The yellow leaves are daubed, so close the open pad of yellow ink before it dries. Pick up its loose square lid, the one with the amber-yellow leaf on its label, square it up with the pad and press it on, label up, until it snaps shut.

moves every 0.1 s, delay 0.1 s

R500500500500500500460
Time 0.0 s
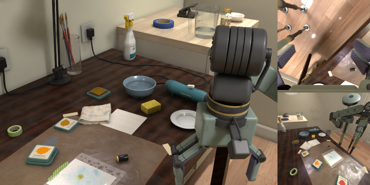C528 R540600349500600500400500497120e568574427

R498501502500501500460
R494502506499503501460
R487503513499508503461
R479504521498512504500
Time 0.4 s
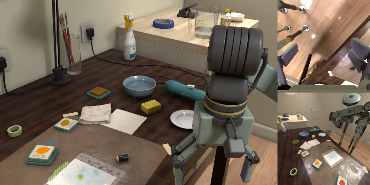C528 R538601350499600499400499500107e568574428

R473506527498516505500
R470507531497518506500
R469507532497518507500
R468507533497518507500
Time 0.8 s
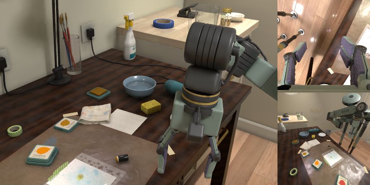C528 R526603362491600497403492523078e570575437

R468507532498518506500
R468506533498519506500
R468506533497519507500
R468506533497519507500
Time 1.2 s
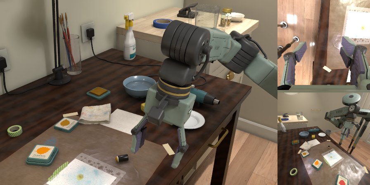C528 R511606377480598497416484552078e574576448

R469506532497518507500e500514514
R469506532498518507500e496519512
R468507533497519507500
R469506532497519506500
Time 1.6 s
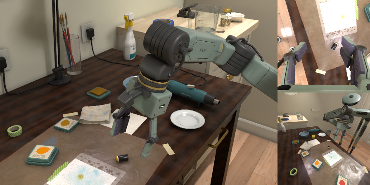C528 R498609390470596499434480573078e573582453

R469506532498518506500
R468506533498518507500
R468506533498519507500
R468506533497519507500
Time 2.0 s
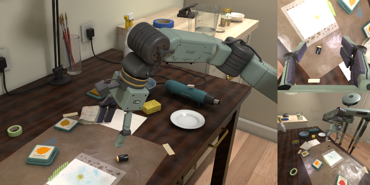C528 R486611402464593504455479587078e574583455

R468506532497518507500
R469506532498518507500
R469506532498518507500
R468507533497519507500
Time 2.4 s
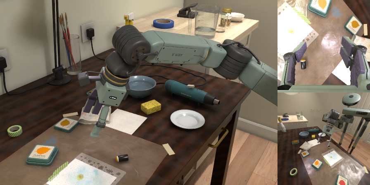C528 R473614416458590511481479596078e573585454

R468508533497519507500
R468508532498519507500
R469508532498519507500
R469508532498519507500
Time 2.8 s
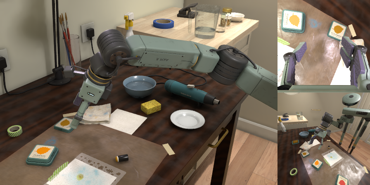C528 R458617431454586521513484598078e568588449

R471508530498517507500
R473508526498515506500
R480507520498512505500
R487506512499508504500
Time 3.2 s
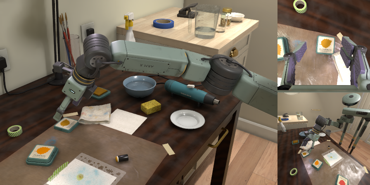C528 R448620442453584527534489593078e564592442

R492503506500504503500
hold
hold
hold
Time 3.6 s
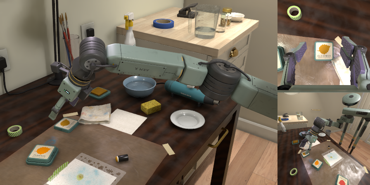C528 R445622444452582530539490591078e562593438

hold
R501505501
R503511503
R503519504500501499500
R502523503
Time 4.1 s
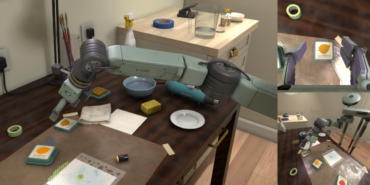C528 R446624444452582530539490591078e562594440

R501523501
R501518502
R501512500
R500508500
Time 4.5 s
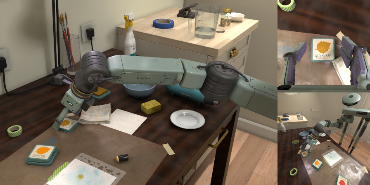C528 R446632445452583530540490591078e563598444

R500503500
hold
R500499500500500500470
hold
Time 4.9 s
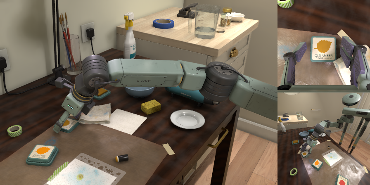C528 R446634445452583530540490591078e563598445

hold
hold
hold
hold
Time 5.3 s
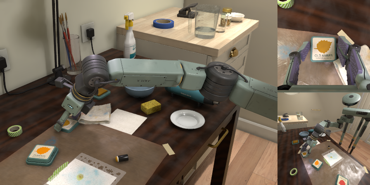C528 R446634445453583530540490591063e563598445

hold
hold
hold
hold
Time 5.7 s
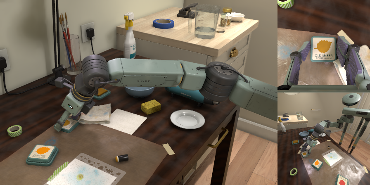C528 R446634445453583530540490591062e563598445

hold
hold
R498499499
R497496499
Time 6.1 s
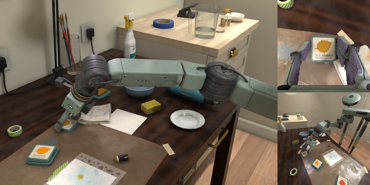C528 R446634445453583530540490591062e563598445

R494492498
R493487498
R493487497
R496489498
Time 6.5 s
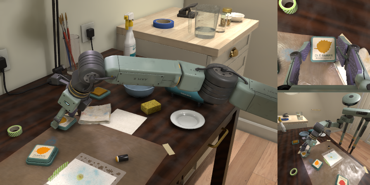C528 R444630444453583530540490591062e560597438

R498495500
hold
R500500500
hold
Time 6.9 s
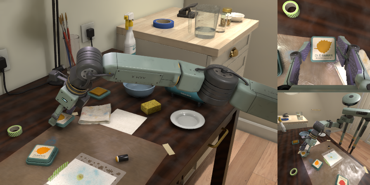C528 R443628444453583530540490591062e560597436

R500499501
R502498507
R504497514500501500500
R509495527500503500500
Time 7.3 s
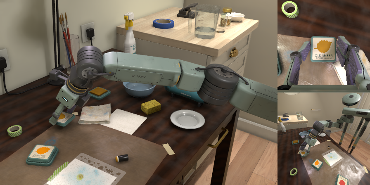C528 R444628447453583531540489591062e561596438

R512494536500504500500
R515494545500505500500
R515496547500505500500
R515497547500505500500
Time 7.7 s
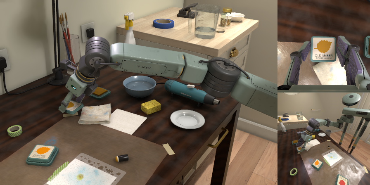C528 R449625464455583534546490588062e565595448

R516498548500505500500
R516500548500506500500
R515501547500506500500
R515502545500505500500
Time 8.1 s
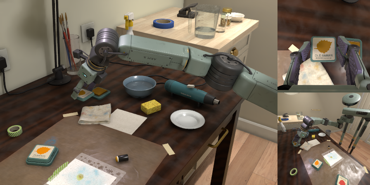C528 R455625483457583537553490584062e569595456

R514501543500505500500
R510501532
R507501521501502500500
R504500509501501500500
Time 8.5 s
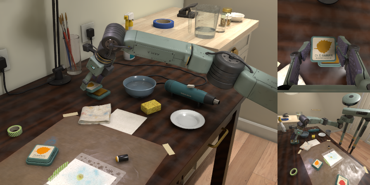C528 R460626498459583539557490582062e572596460

R501500503
hold
hold
hold
R504501500
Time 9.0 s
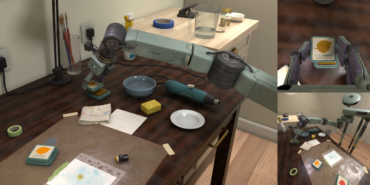C528 R460626498459582539557489581062e572596460

R508502500
R512505501499500500500
R512509500
R509511501
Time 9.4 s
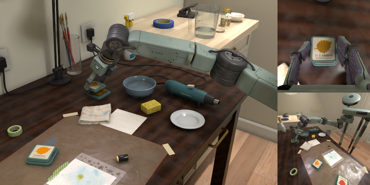C528 R463627499459582539557490581062e577595467

R504510500
R500507500
R500507500
R500508500
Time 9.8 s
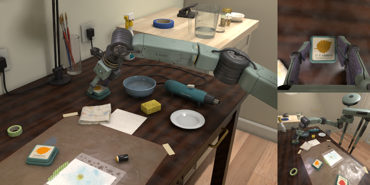C528 R465631499459583539557490581062e579597469

R500511500
R500515500
R500522500
R500528500
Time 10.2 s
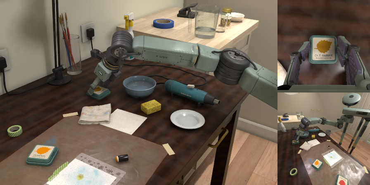C528 R465632499459582540557490581062e579597470

R499532500e498516504
R499533500e499517504
R499531500
R499522501
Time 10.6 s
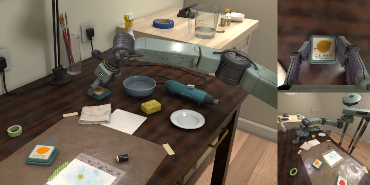C528 R465632499457581541557489581062e580598471

R499512501
R499503501
R499496500
R499495500
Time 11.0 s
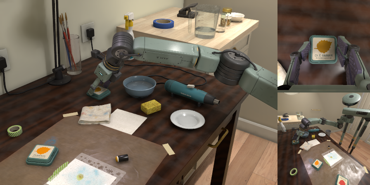C528 R465632499459582540557489581062e579598470

R500495500
R500498500
hold
hold
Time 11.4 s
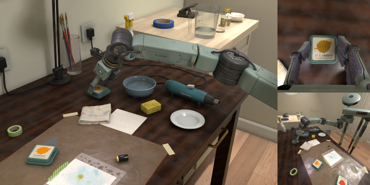C528 R465631499459583539557490581062e578597469

R500503500
R500505500500500500515
R500505500
hold
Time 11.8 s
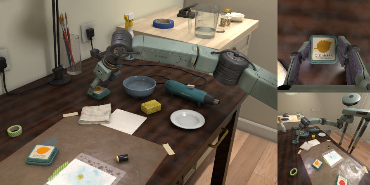C528 R465632499459583539557490581064e579598469

hold
hold
hold
R500499500
R500495500
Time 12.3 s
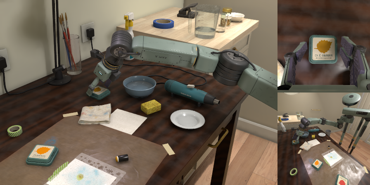C528 R465632499459583539557490581077e579598470

R500490500
R501481499
R503473497
R504469495
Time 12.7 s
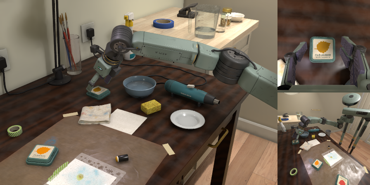C528 R465626499459583539557490581077e578596469

R505470494
R505478496
R504485497
R502494499
